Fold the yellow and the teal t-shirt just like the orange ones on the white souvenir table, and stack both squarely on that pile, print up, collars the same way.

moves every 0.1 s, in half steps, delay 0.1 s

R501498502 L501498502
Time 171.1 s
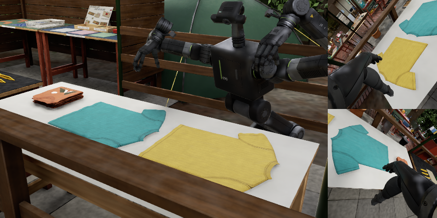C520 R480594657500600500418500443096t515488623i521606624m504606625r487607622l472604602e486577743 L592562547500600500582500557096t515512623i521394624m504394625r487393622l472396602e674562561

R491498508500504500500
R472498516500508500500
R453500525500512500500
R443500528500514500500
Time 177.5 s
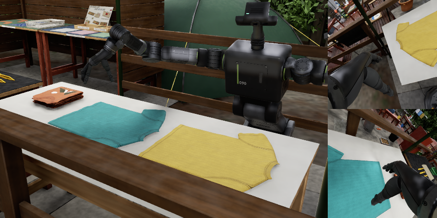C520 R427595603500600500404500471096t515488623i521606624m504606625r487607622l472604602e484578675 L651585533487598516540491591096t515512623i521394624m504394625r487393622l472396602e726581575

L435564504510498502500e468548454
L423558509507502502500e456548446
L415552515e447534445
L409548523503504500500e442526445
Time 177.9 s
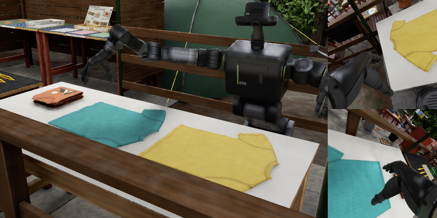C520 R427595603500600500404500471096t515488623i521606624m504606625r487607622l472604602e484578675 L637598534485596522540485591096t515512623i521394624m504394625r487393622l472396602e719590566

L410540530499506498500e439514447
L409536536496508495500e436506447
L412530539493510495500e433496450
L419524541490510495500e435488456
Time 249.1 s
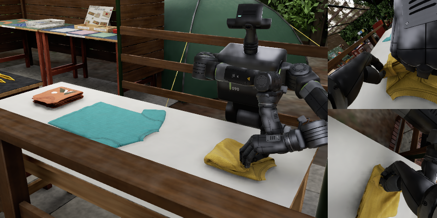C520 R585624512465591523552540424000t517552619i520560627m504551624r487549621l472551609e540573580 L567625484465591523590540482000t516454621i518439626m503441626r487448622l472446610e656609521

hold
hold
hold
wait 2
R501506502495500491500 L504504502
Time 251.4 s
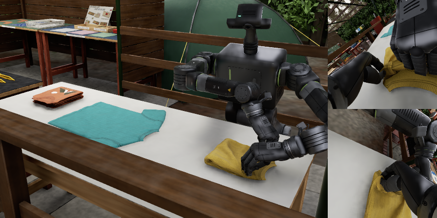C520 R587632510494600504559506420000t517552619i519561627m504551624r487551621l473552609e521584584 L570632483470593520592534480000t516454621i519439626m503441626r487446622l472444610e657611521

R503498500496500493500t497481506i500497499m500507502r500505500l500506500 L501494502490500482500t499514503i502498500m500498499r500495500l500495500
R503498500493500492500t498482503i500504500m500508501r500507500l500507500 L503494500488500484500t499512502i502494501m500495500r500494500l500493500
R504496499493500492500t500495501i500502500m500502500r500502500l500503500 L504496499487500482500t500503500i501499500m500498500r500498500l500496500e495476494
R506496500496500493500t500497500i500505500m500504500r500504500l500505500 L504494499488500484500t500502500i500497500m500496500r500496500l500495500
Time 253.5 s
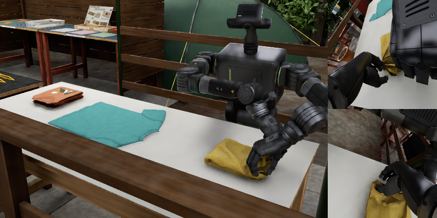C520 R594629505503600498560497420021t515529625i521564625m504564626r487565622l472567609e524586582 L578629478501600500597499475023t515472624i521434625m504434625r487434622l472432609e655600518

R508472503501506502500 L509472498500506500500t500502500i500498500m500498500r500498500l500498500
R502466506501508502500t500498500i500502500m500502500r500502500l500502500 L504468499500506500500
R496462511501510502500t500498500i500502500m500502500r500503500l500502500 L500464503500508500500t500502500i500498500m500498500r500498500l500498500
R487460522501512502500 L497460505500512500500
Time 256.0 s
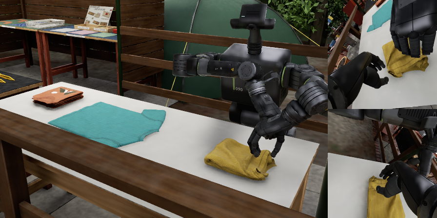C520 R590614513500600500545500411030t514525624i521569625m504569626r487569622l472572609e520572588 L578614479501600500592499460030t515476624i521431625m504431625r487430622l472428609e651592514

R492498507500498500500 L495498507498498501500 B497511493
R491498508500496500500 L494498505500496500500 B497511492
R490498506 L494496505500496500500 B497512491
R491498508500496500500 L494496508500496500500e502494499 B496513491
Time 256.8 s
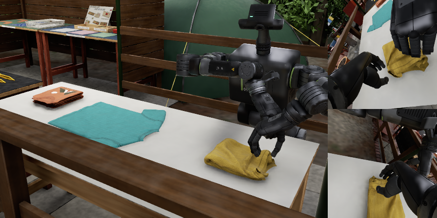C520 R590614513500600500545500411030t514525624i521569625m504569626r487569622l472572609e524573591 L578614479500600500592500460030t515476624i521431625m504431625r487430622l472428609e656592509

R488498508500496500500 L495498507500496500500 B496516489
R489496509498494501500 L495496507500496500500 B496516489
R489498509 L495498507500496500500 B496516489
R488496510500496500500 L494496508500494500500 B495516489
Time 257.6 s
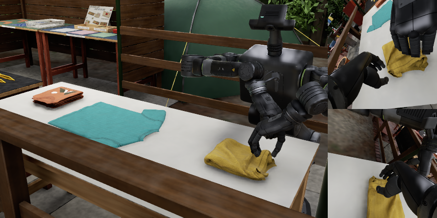C520 R590614513500600500545500411030t514525624i521569625m504569626r487569622l472572609e529575595 L578614479500600500591500460030t515476624i521431625m504431625r487430622l472428609e660593502

R485498510500496500500 L491496508500494500500 B495518488
R488498510500494500500 L497496508500494500500 B495518488
R488498510500494500500 L495496510 B495518487
R489498509500496500500 L494498508500496500500 B495518487
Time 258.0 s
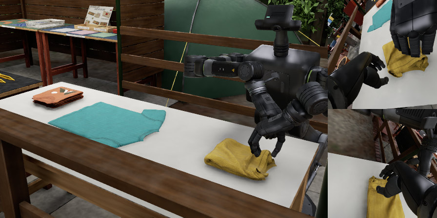C520 R590614513500600500545500411030t514525624i521569625m504569626r487569622l472572609e532576597 L578614478500600500592500460030t515476624i521431625m504431625r487430622l472428609e663593498

R488496510500496500500 L492498509500494500500 B495517488
R486496512500494500500 L492496509 B496518488
R488498510500494500500 L495498507500496500500 B496517488
R487498509500496500500e492500509 L494498508500496500500 B495517488
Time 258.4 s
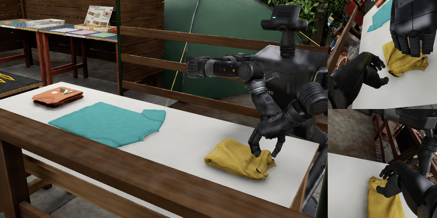C520 R590613513500600500545500411030t514525624i521569625m504569626r487569622l472572609e536577599 L578614478500600500591500460030t515476624i521431625m504431625r487430622l472428609e665593494

R488498508500496500500 L495498507499494498500 B495517489
R488496510500496500500 L495494510499494498500 B495517489
R491498511500494500500 L494496508500496500500 B496517488
R489498509 L492500507500496500500 B496516489
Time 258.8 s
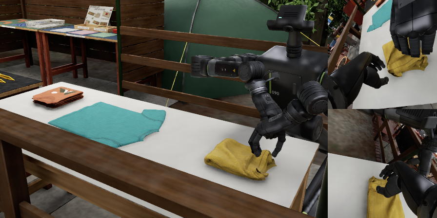C520 R591614513500600500545500411030t514525624i521569625m504569626r487569622l472572609e540577601 L578614478501600500592499460030t515476624i521431625m504431625r487430622l472428609e666593490

R487498509500496500500 L494498508500496500500 B496516489
R489498509500496500500 L495498507500496500500 B495515490
R489498509500496500500 L497496508498496501500 B496514490
R492496509500496500500 L497496508498496501500 B496514490
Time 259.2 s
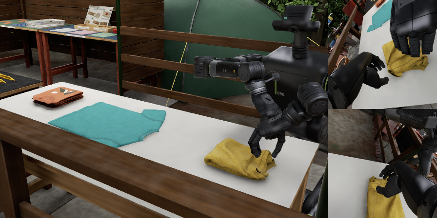C520 R590614513500600500545500411030t514525624i521569625m504569626r487569622l472572609e544578602 L578614478501600500592500460030t515476624i521431625m504431625r487430622l472428609e667593486

R491498508500496500500 L495498507500496500500 B496514490
R491498508500496500500 L494500505500496500500 B496513491
R491498508 L495496507500496500500 B497512492
R491498508500496500500 L497496508500496500500 B497512492
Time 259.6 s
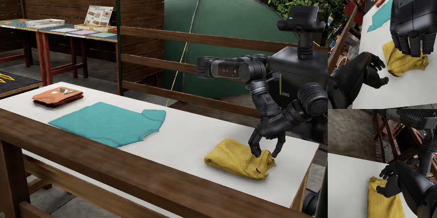C520 R591614513500600500545500411030t514525624i521569625m504569626r487569622l472572609e547579604 L578614478500600500592500460030t515476624i521431625m504431625r487430622l472428609e669594483

R491498508 L495496507 B497511492
R495496507500496500500 L497498505500498500500 B497510492
R495496507 L497496505500498500500 B497510493
R495498507 L498498507500498500500 B497509494
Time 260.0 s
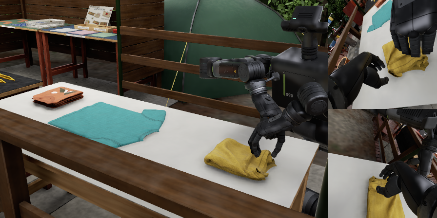C520 R590614513500600500545500411030t514525624i521569625m504569626r487569622l472572609e550579605 L578614478500600500591500459030t515476624i521431625m504431625r487430622l472428609e669594480

R494498505500498500500 L498498504500496500500 B498508495
R495498507 L498498504 B498507495
R494498505499498498500 B498507495
R497498505 L497496505 B498506496
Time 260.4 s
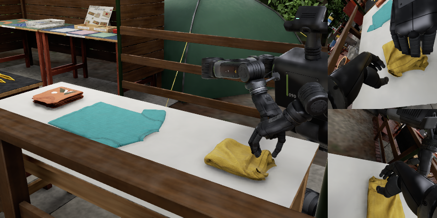C520 R590614513500600501544500410030t514525624i521569625m504569626r487569622l472572609e552580605 L578614478500600500592500460030t515476624i521431625m504431625r487430622l472428609e670594478

R498496504498498501500 L500496506498498501500 B499505497
R498498504 B499504498
R497498505 L500498503 B499503498
hold
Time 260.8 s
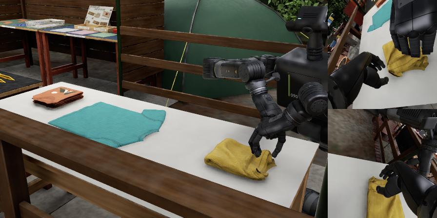C520 R591614512500600500545500411030t514525624i521569625m504569626r487569622l472572609e554580606 L578614478500600500592500460030t515476624i521431625m504431625r487430622l472428609e670594477

B500501499
hold
hold
hold
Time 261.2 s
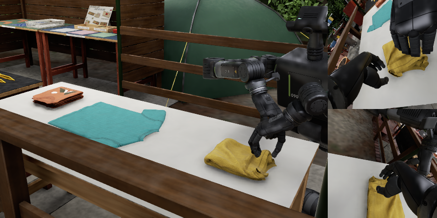C520 R590614513500600500544500410030t514525624i521569625m504569626r487569622l472572609e554580606 L578614478500600500591500460030t515476624i521431625m504431625r487430622l472428609e670594476

hold
R502498506499510498500t501498500i500501500m500501500r500502500l500501500 L500498503500504500500t500501500i500499500m500499500r500499500l500499500
R502498509497520500500t501493500i500507500m500507500r500507500l500507500 L498498504501510502500t500507500i500493500m500493500r500493500l500493500
R502498509497526500500t500492500i500507500r500508500l500508500 L498498504501512502500i500493500m500492500r500493500
R502498509497526500500 L497498503500512503500i500494500m500494500l501494500
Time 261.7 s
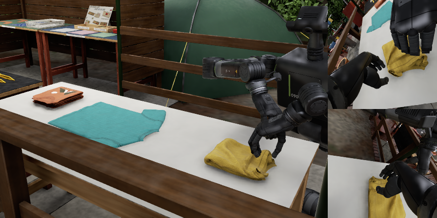C520 R591614513500600499539499408034t515523624i521571626m504571626r487572622l472574609e553580607 L578614478500600500590500457033t515477624i521429625m504429625r487428622l472426609e669594476

R502498509497528500500 L497500503500512503500
R502498509497528500500t500499500 L497500503501514502500
R504498507497530500500 L498500504501514502500
R502498506497530500500 L498500504500514503500
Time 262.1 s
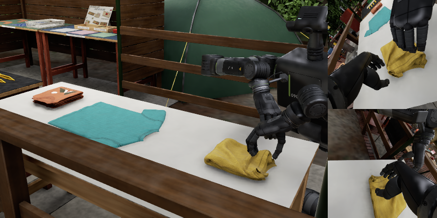C520 R591614514500600498520498402045t515517624i521576626m504576626r487578622l472580609e553577610 L577614478498600501586502449044t515482624i521423625m504423625r487423622l473420609e668594477

R502500506497532500500e503482500 L498500504500514503500
R502500506497532500500 L497500503501514502500
R501498504497532500500 L495500504501514502500
R501500504497532500500 L497502505503514503500
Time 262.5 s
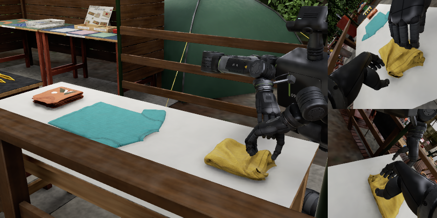C520 R591614515499600496498496400045t515517624i521576626m504576626r487578622l472580609e553574610 L577615478497600502581504441044t515482624i521423625m504423625r487423622l473420609e665595478

R501500504497534500500 L497502505501514502500
R504500505497534500500 L498502504501514502500
R501500504497534500500 L497500505501514502500
R501502504498534501500i500501500m500501499e514486480 L497502505503514503500t500501500r500499500
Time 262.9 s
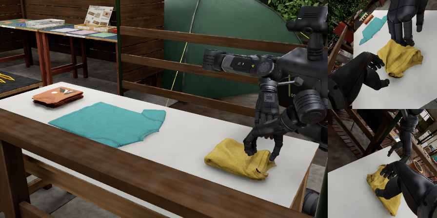C520 R591614515498600494475494403045t515517624i521576626m504576626r487578622l472580609e554572608 L576616479496600504574506433044t515482624i521423625m504423625r487423622l473420609e663595479

R501502502498534501500 L497502505501512502500
R501500502498536501500m500501500 L498502504501512502500m500499500
R502502499497536500500 L498502504501512502500
R502504499498536501500t500499500r500501500 L497504505503514503500t501501500i500499500l500499500
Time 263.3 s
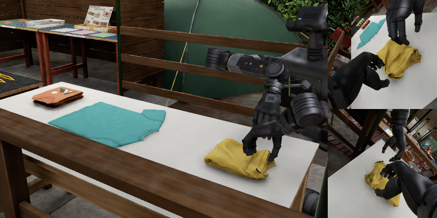C520 R591615515496600494452493412046t515516624i521577626m504577625r487578622l472580609e557569604 L575617479495600506568508427045t514483624i521423625m504423625r487422622l473420609e660595480

R500506497497534503500 L497506505501514502500
R502506496497534503500i500501500m500501500l500501500e525492468 L497506505501512502500r500499500
R500508494498534501500 L495504507501512502500t500501500
R500508494500534503500 L497504505501512502500i500499500m500499500
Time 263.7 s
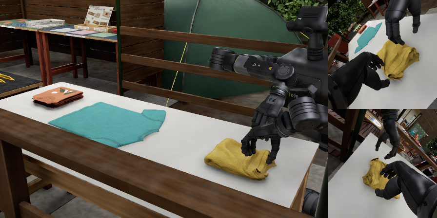C520 R591617514493600493430490429047t515516624i521578626m504578626r487578622l472580609e563568596 L574618480494600508560510420047t515484624i521422625m504422625r487422622l473420609e656595482

R502508493500532503500 L497504505501512502500
R501508492497532503500 L498506507501510502500
R501508492497530503500 L498506507501510502500
R501508492497530503500t500499500i500501500m500501500r500501500l500501500 L498508507501510502500t500501500r500499500l500499500
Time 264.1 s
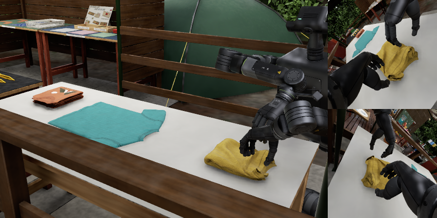C520 R591619512491599494418489445048t515516624i521578625m504578626r487578622l472580609e567568591 L573619481494599510554511416048t515484624i521422625m504421625r487421622l473420609e654595483

R501508492500530503500 L498506507503510500500
R499510490500530503500e533504468 L500506506503510500500i500499500m500499500l500499500
R499510490500528503500t500499500 L498504504501508502500t500501500
R501508492498526501500 L497504505501508502500
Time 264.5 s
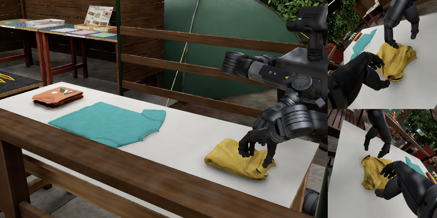C520 R591621510488599496408487463049t515515624i521579625m504579626r487579622l472581609e573570585 L573621481494599512548513413049t515485624i521421625m504421625r487421622l473419609e651595485

R502504496498516501500 L498502507
hold
hold
R500496503500500500500
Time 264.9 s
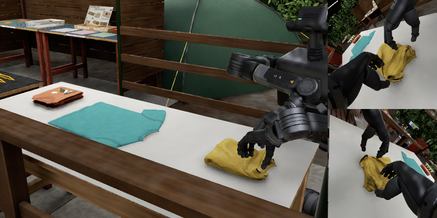C520 R591623508486599497404486475050t515514624i521579625m504579626r487579622l472581609e577571581 L572622482494599513544514412050t515486624i521421625m504420625r487421622l473419609e650595486

hold
R500498503
R501500502t500501500i500499500m500499500r500497500l500497500 L504500502t500498500i500501500r500503500l500503500
R503504500t501511499i499494499m500497499 L506504500t501490499i499505500m500503500
R504508499t500502500i500498500m500497500l500499500 L507510499t500498500i500502500m500502500r500502500l500501500
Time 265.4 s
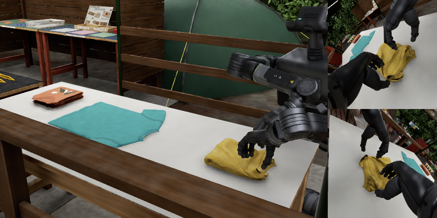C520 R591623508486599497404486475049t515515624i521578625m504579626r487578622l472580609e577571581 L573623482494599513544514412049t515485624i521421625m504420625r487422622l473420609e650595485

R506512498t501509499i500495499m500497499l501499500 L507512499t500492499i500505499m500503499l500501500
R504516499t501520496i500489499m500493499 L507516499497500500500t499503500i500499500m500501500
R504518499499500498500t500498500i500500501m500499500 L506516500i500499500
R504520502t499492501i500504501 L504520502
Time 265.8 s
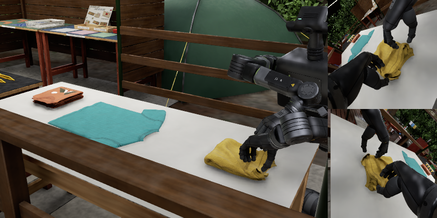C520 R592626507487599497404486475024t516531622i521569625m504573624r487576622l473578609e577573580 L574626481494599512544513411042t515481624i521424625m504423625r487423622l473422609e652598485

R503520503 L503522503
R501522502e499528496 L500522503
R500522503e497532497 L500520503
R500522503e499532496 L500520503
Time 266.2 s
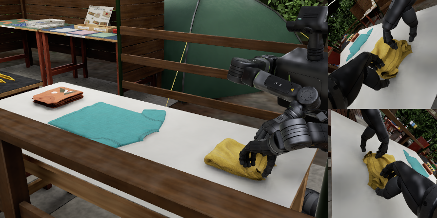C520 R592631507487599496404487475042t515519624i521576626m504575625r487576622l473578609e577576580 L574631481494599512544513411044t515483624i521423625m504423625r487423622l473422609e652600485

R500518503 L501518504
R500512503 L501512504
hold
hold
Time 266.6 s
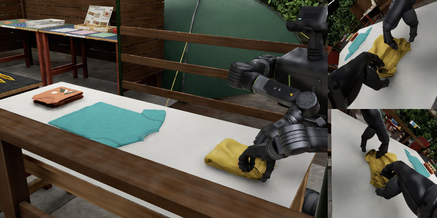C520 R592634507487599496404486475042t515518624i521576626m504575625r487576622l473578609e577580579 L574634481494599512544513411044t515483624i521423625m504423625r487423622l473422609e652602485

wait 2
R501498502 L500498503l500499500
R501500502 L500502503
R500502503 L501504504
R500504503 L501506504
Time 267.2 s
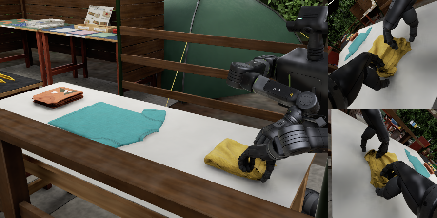C520 R592634507487599496404486475042t515518624i521576626m504575625r487576622l473578609e577580579 L574635481494599512544513411044t515483624i521423625m504423625r487423622l473421609e652602485

R500506503 L501506504
R500506503 L501506504
R498506501 L501508504
R498504501
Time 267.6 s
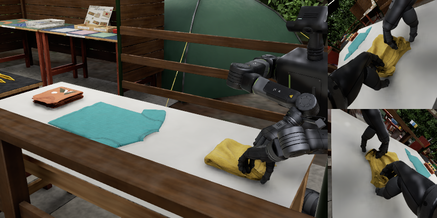C520 R592636507487599496404486475042t515518624i521576626m504575625r487576622l473578609e577581579 L574636481493599512544513411044t515483624i521424625m504424625r487423622l472421609e652603485

R498506501 L500508503
R498506501i500499500
Lt501501501m500499501
Rt501500501
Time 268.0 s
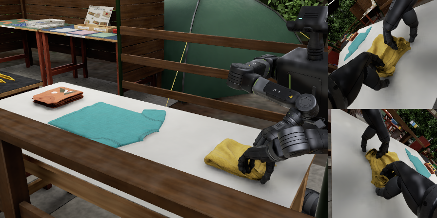C520 R592636507487599496404486475042t514519624i521576626m504575625r487576622l473578609e577582579 L574636481493599512545513411044t515483624i521424625m504424625r487423622l472421609e652603485

Rt501501501i500497500m500499501r500497500l500499500 Lt501499500i500502500m500501500r500502500l500502500
R497506503500500503500t501509499i500494499m500498500r500493500l500494500 L500508506503500500500t501494500i500503500r500506500l500506500
R496506501500500506500t502522495i500488498m500494499l500493500 L498508507504500502500t501485498i500507499m500504499l500506500
Rt504535488i499482495m500490497r500495500l500494500 L498506507507500502500t502474494i500512498m500506499
R496504501500500506500t504533487i499481495m500489498r500496500l500495500 L497506508507502502500t503469490i499516496m500509498r500503500l500503500
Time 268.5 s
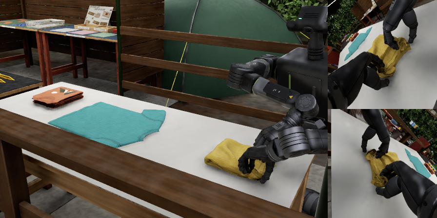C520 R592636507486599496404485475030t515526623i521570625m504573625r487571622l473573609e577582579 L574636481493599512545514412039t515480624i521426625m504425625r487428622l472426609e652603485

R500502503498500507500t502520491i499485495m501490498r500495500l500495500 L499502508505500503500t503470487i499519495m500512498r500505500l500505500
R500502503t501511496i500488497r500495500l500494500 L501502507504500502500t502481492i499515496m500511498r500506500l500506500
R498502501498500504500t501508498m500493499r500495500l500495500 L500502506504500502500t501488496i500512497r500506500l500506500
R496504501498500504500r500495500l500496500 L498504507504500502500t501487495i500514497m501508499r500505500l500505500
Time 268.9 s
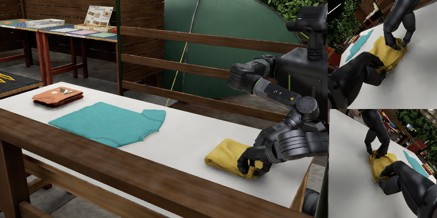C520 R591637507481598495405481475001t517547617i520562623m504564623r487565622l473567610e577582579 L573636483491598517544519412002t517453617i520438623m504435623r487433622l472431609e652604486

R497504503500500506500i499487496m500494499r500495500l500496500 L498506507504500502500t501488495i500513496r500505500l500505500
R497506503500500506500t501511496i499487496m500494499r500496500l500496500 L498506507504500502500t501487494i500515496m500507499r500505500l500505500
R496506501498500504500t501513494i499485495m500493498 L497506508504500502500t501487494m500507498r500504500
R494504502498500504500t502517492i500483494m500492498r500497500 L497506508504500502500t501485493i499516495m500507498r500503500l500503500
